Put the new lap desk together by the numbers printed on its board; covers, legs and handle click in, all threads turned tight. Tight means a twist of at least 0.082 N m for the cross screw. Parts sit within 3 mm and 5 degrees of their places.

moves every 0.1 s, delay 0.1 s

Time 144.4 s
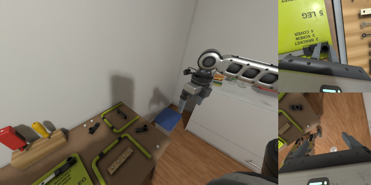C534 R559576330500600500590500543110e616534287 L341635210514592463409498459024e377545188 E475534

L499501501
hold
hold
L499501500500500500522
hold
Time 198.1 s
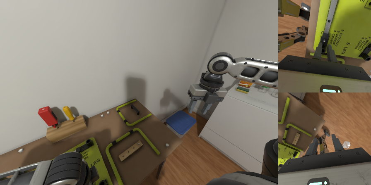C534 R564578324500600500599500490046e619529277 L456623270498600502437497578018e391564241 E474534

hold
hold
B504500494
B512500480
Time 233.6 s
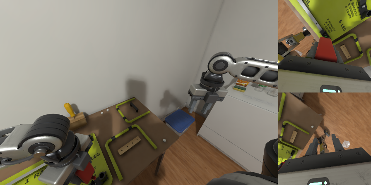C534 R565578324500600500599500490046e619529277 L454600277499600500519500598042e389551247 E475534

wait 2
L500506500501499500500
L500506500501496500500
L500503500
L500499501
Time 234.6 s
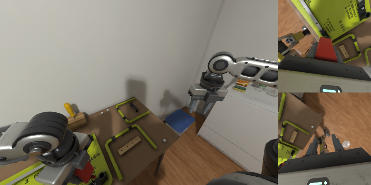C534 R565577324500600500599500490046e619529277 L454597276499600501516499599042e389550247 E475534

hold
hold
L500489500
L499478502
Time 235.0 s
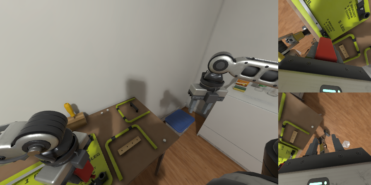C534 R565577324500600500599500490046e620529277 L454596276499600500516500599042e389550247 E474534

L491476512
L481481524
L472490535499500499500
L467498542
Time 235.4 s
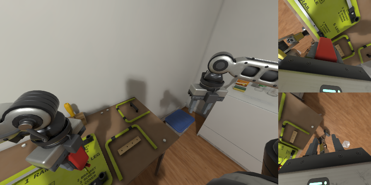C534 R565577324500600500599500490046e619529277 L448588284499600500516500599042e388545247 E474534

L466502544
L466503544
L466503544
L466504544
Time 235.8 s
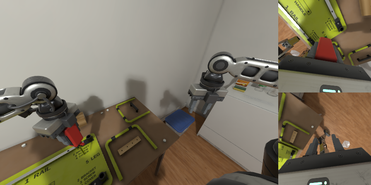C534 R565577324500600500599500490046e620529277 L433589303500600499516501599042e388544247 E474534

L469506540
L474509534
L484512521
L494514509
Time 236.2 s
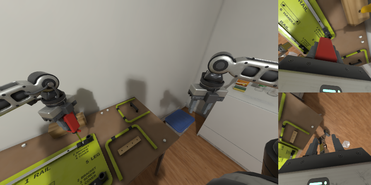C534 R565577324500600500599500490046e620529277 L421592319500600499516501599042e392544252 E474534

L499510502
hold
hold
hold
hold
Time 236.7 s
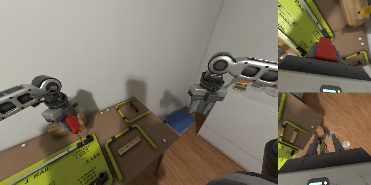C534 R565577324500600500599500490046e620529277 L420596320500600500516500599042e393545253 E474534

hold
L501499500
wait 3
L500501501
L500505501
L500509500
L500511500
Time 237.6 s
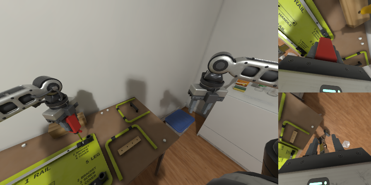C534 R565578324500600500599500490046e620529277 L420597320500600500516500599042e393546253 E474534

L500512500500500500500
L500513500
hold
L499512500
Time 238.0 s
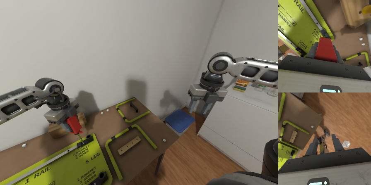C534 R565578324500600500599501490046e619529277 L420598320499600499516501599042e393546254 E474534

L499511500
L499510500
L499509500
hold
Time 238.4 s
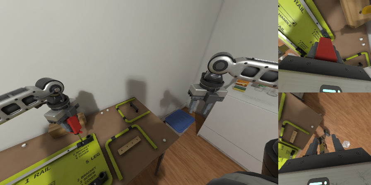C534 R565578324500600500599500490046e619529277 L420598320499600499516501599042e393546254 E474534

hold
L500509500
hold
hold
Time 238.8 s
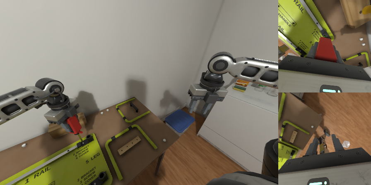C534 R565577324500600500599500490046e619529277 L420598320499600499516501599042e393546254 E474534

L499509500
hold
hold
L500509500
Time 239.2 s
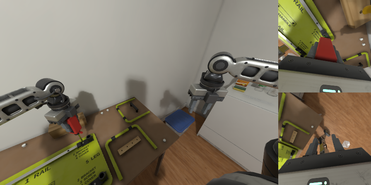C534 R565577324500600500599500490046e619529277 L420599320499600499516501599042e394547254 E474534

hold
L500509500
hold
L499509500
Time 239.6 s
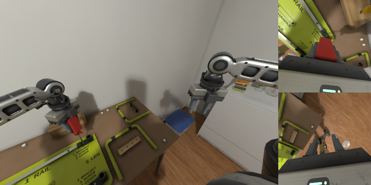C534 R565577324500600500599500490046e619529277 L420599320499600499516501599042e394547254 E474534

hold
L499509500
L500510500
hold
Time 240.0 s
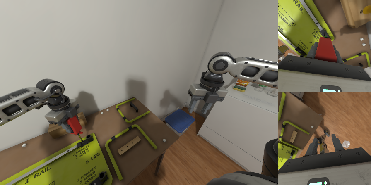C534 R565577324500600500599500490046e619529277 L420599320499600499516501599042e394547254 E474534

hold
hold
hold
L499508500
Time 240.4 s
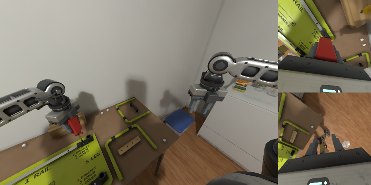C534 R565578324500600500599500490046e619529277 L420600320499600499516501599042e394547254 E475534

hold
L499509500
hold
L499508500
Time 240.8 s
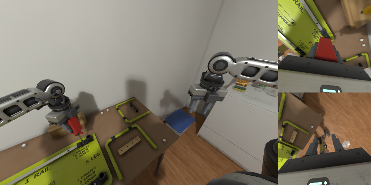C534 R565577324500600500599500490046e619529277 L420600320499600499515501599042e394547254 E475534

hold
hold
hold
hold
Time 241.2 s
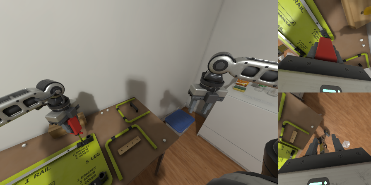C534 R565577324500600500599500490046e619529277 L420600320499600499514501599042e393547254 E474534

L500508500500499500500
L500508500500496500500
L500505500
L499501500
L499496499501499499500
